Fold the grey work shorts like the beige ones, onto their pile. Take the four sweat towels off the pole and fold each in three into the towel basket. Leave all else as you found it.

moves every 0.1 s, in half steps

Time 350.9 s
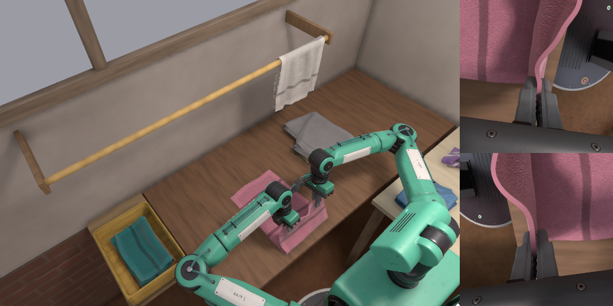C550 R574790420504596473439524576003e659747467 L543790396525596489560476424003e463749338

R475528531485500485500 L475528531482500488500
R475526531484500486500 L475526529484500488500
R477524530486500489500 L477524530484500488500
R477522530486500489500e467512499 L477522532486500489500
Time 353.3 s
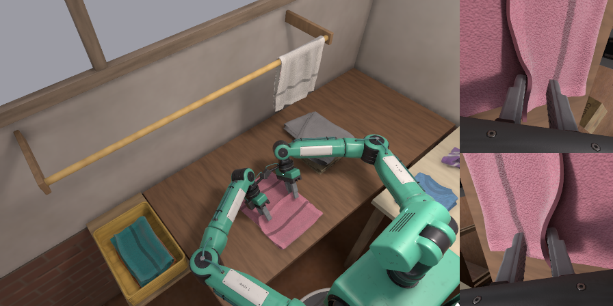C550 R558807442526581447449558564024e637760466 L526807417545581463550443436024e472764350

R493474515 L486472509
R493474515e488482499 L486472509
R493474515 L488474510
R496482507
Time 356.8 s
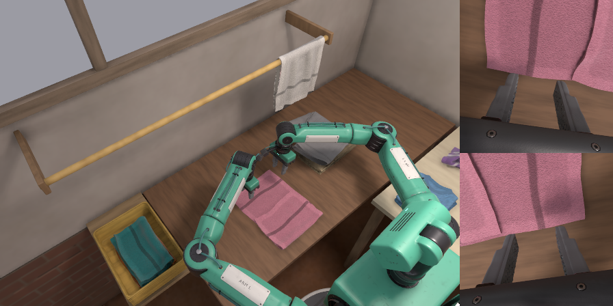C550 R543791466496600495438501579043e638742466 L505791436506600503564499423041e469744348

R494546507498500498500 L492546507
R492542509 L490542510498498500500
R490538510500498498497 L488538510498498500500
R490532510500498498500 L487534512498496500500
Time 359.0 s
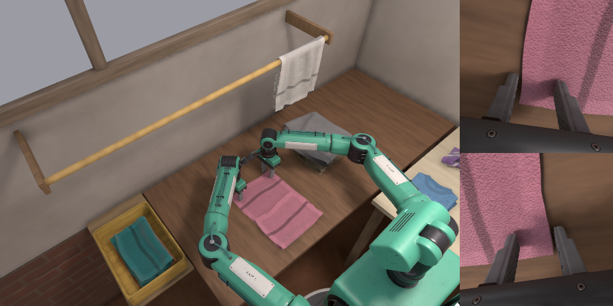C550 R532815478502599489438510578040e622755463 L495815449511599496565490425041e478756359

R503504497 L501506496
R500504498 L503506497
R500504498 L502504498500500500497
R500506498 L502506498
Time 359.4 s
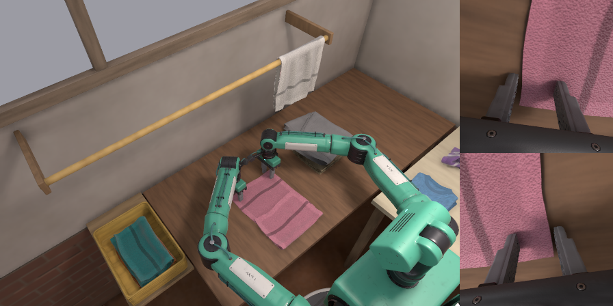C550 R533816478502599489438510578040e622755463 L495816449510599496565490425038e478756359

hold
hold
hold
R501506496500500500490 L503506497500500498494
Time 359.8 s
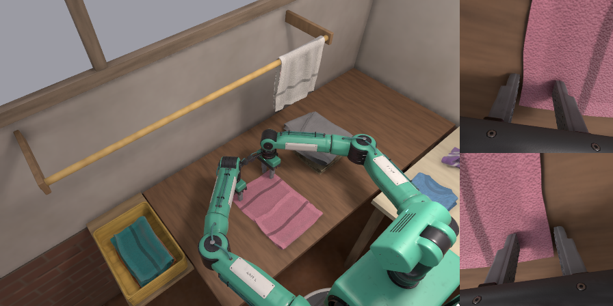C550 R533816478502599489438510578039e622755463 L495816449510599496566490425032e478756359

R503506495500500500490 L505504495
R506506493498500500490 L506504493498500500493
R506504489498500500496 L508504491
R508504490498500500490 L508502490498500500494
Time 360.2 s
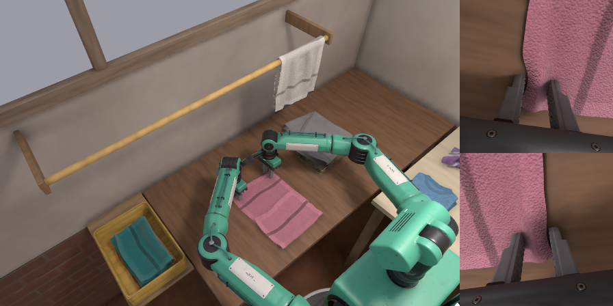C550 R533816477502599490438509578021e623755463 L495816449510599496566490425020e478756359

R508502490 L508502490
R506502491498500500493 L506502491500500498494
R506504491 L506502493
R506504493500500500496 L504504493500500500495
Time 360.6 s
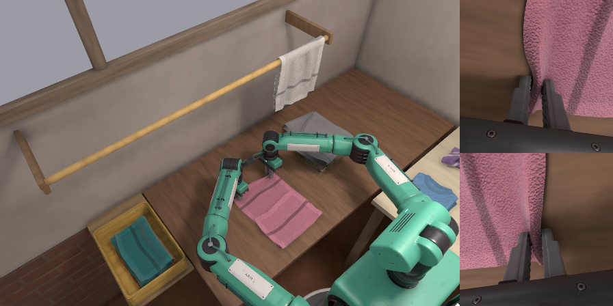C550 R534816476502599489438510578009e625756463 L497816447511599496565490425008e477757358

R506504493 L506504493
R506504493500500500495 L506504493500500500495
R506504493 L506504493
R504504493 L504504493
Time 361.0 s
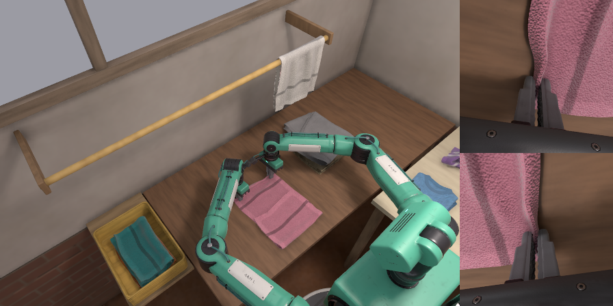C550 R535816475502599489438510578004e626756464 L498816446510599496565490425004e476757357

R503506495
hold
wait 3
R500496498503500503500 L500496498503502503500
R500488498509500508500 L501486496509502506500
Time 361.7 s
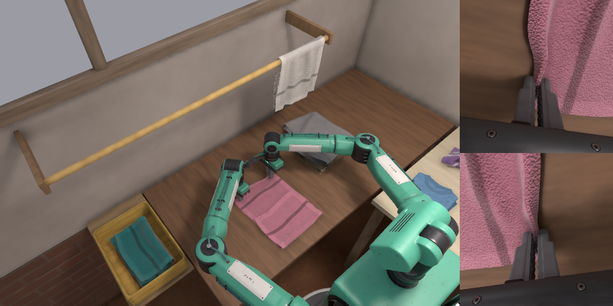C550 R535816475501600491438507578004e626755464 L498815446509600497565492424004e476757356

R501474494514500513500 L501474494516504510500
R504460493517500516500 L504462493522506513500
R504454491519500518500 L506458489523506515500
R506456489519500518500 L507458485523504515500
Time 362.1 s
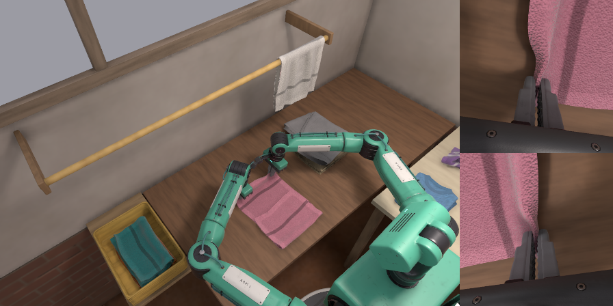C550 R536808474489599503438490578004e634753466 L498808444499599513562510422004e471753350

R512456484518500520500 L512456482523502515500
R517454477520498521500 L519454477524502513500
R522454472520498521500e554482505 L524454472526502514500
R525456469518498520500e553482503 L525458469524502513500e479480465
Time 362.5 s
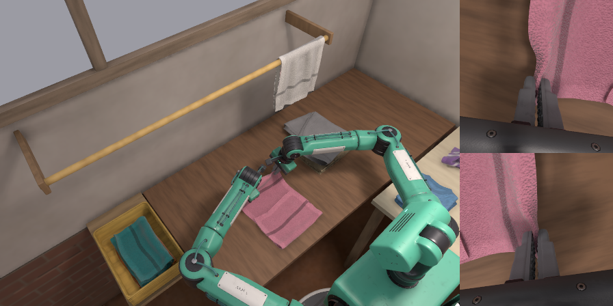C550 R539799469474595517441470575004e645749467 L503799440489595530559531425004e465749342

R527464467515498517500 L526464467522502511500e484480470
R530472465513498517500 L528470465519502508500
R531478462510498512500 L531478462515500505500
R531478460506498509500 L533480460509500504500
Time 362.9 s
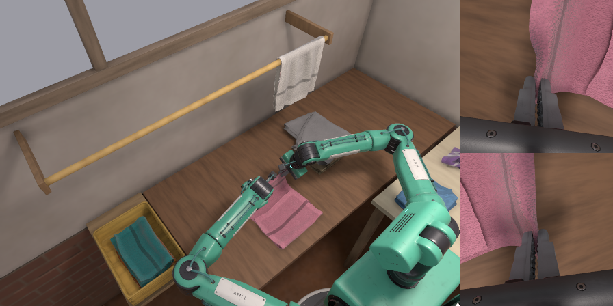C550 R546793461463590525444458571004e656747468 L509793432484589542557543430004e462746336

R533482458505498507500 L534482456507502504500
R536484457505498507500 L536484455508502502500
R536488455505498507500 L536488455508502502500
R536492455503498507500 L536492455508500502500
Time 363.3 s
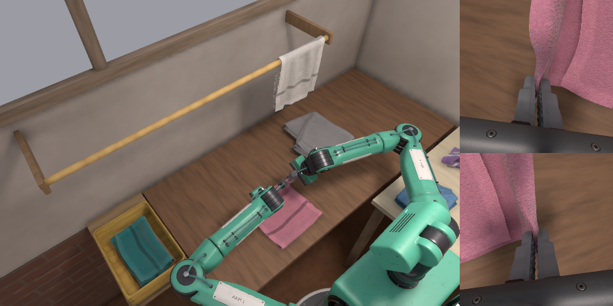C550 R553790452458587527445452569004e663747467 L516790423483587547555548431004e460745332

R536498455499496504500e533500497 L537498453504500499500
R536504455494496501500e528498496 L539506453499502496500
R536512455492498498500 L536512455497502493500
R536520455492498498500 L537518453496502491500
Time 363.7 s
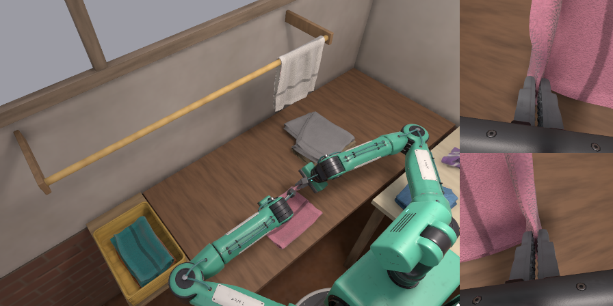C550 R561792443457587523444455569004e670747466 L524792413487587547556546431004e460746330

R536524455490498498500 L537522453496500491500e497512493
R534526456490496498500 L536526457496500491500
R533528458491496496500 L533530458494502491500
R533532460489498494500 L531532460492502490500
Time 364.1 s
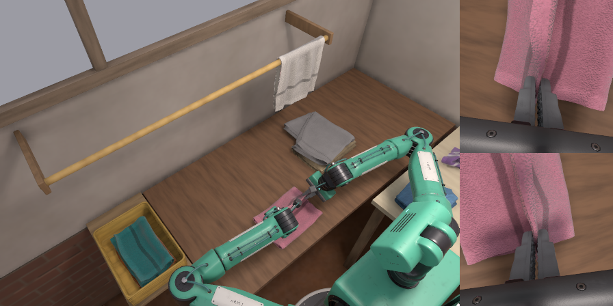C550 R568798434458590516442461571004e675750465 L532798405493590544558539429004e459750329

R531536462489500494500 L531536462492500490500
R528538465489500494500 L530538464492500490500
R522534472489498494500 L522534472493502492500
R516526481 L517526479495502495500
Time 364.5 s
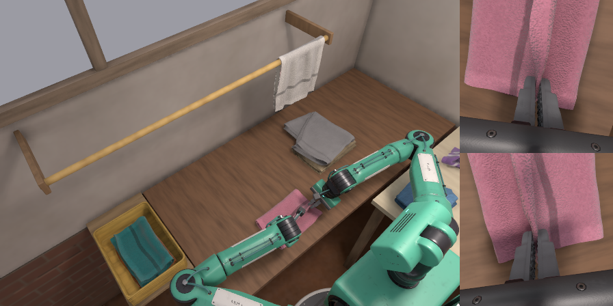C550 R574806428462592508440469573004e677754464 L537805398499592539560532427004e459755328

R508514490497500497500 L508514490497500497500
hold
hold
hold
R500502498 L501502496
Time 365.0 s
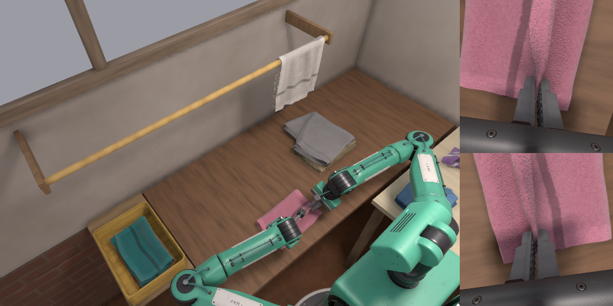C550 R574807427463593508440470574004e678755464 L538807398500592538560531426004e459756328

R500508498 L501508496
R501510496500500502500 L501510496
R503510497500500502525 L498510498500500498526
R502506498 L500506498
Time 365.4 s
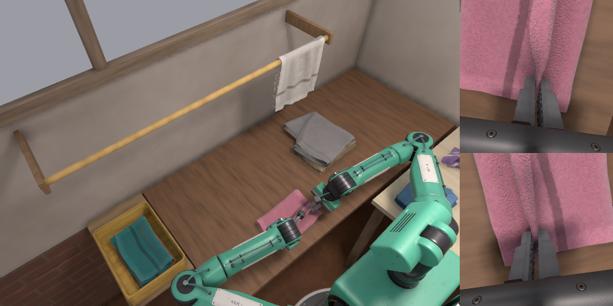C550 R574809427462592508440469574015e678756464 L538809397500592539560531426004e459758328

hold
hold
L500498498
hold
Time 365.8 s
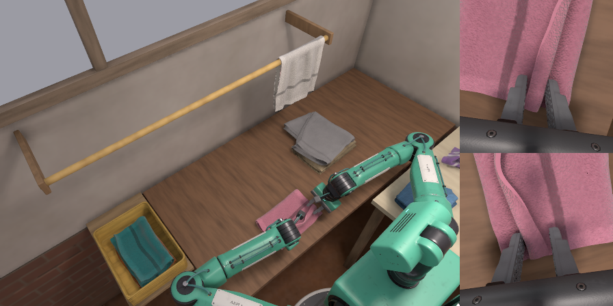C550 R574809427462592507440469574029e678757464 L538809397500592539560531426030e459758328

hold
hold
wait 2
R500498498500500500515 L501498496500500500515
R504496493500500498500 L504496493498500500500
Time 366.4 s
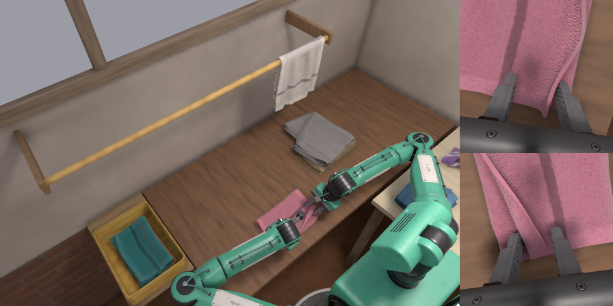C550 R574809427462592507440470574043e678757464 L538809397500592538560530426045e459758327

R506494489499500496500 L506496489496500499500
R509494488499500496500e495486503 L509494488494500499500
R509494488497500495500e495486503 L509494486494500499500
R512490484495500493500e493490505 L512490484492500498500e504486509
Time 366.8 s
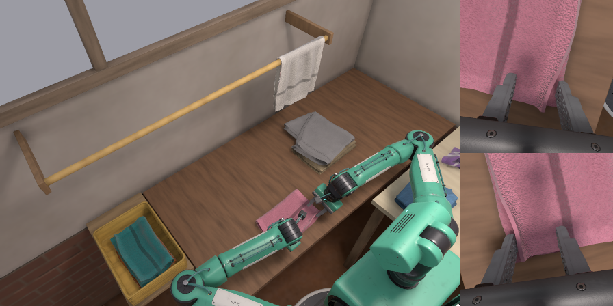C550 R576808425466594506439473574044e677754464 L540808394501594534561527425045e459758329

R512486482494502489500e489492506 L514486483489498496500
R512482480493502486500 L514482483487498495500
R512486482492502488500 L512486482485500495500
R508490490495500493500 L506490489
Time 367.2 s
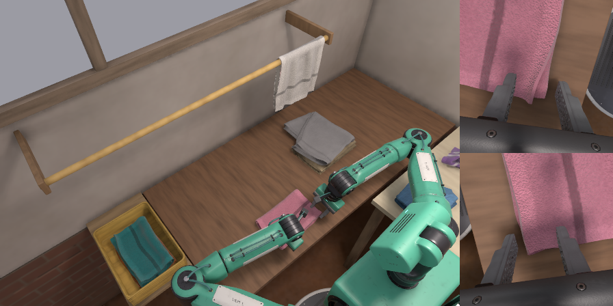C550 R579805421474596502438482576044e675752465 L542805391505597525562517423045e460754331

hold
R500498498
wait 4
R498500498 L500500500
hold
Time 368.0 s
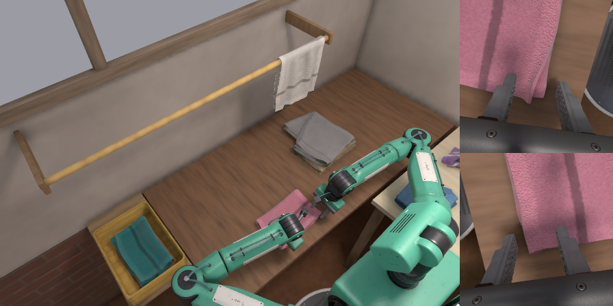C550 R579805421474597501438483576044e674752465 L542805391505597525562517423045e460754331

L500500498
hold
hold
R498486500499500496503 L500486502496498499500
R495470503498502491505 L499470506492498500504
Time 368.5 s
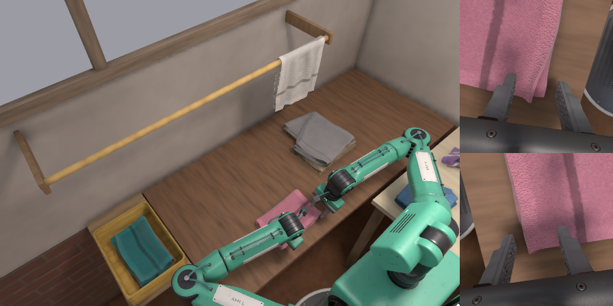C550 R578804421476597501437484576049e673752465 L542804392505597523563515424045e460754331

R492456509495502487500 L496456511486498499500
R487450514495502485500 L491450514484498499503
R482450517495500485500 L488452520484500499500
R479458520495500487503 L482458525486500499500
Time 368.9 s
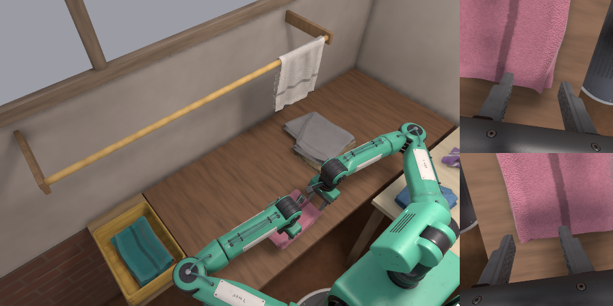C550 R575794425487599497437494577052e667746467 L540794396506599512563506423051e462747335

R473464529494500489500 L477464532488500497500
R470468535494500491500 L474468537488500497503
R467472542496500491500 L467472542490500498500
R466478544496500491500e463482500 L462478543490498498500
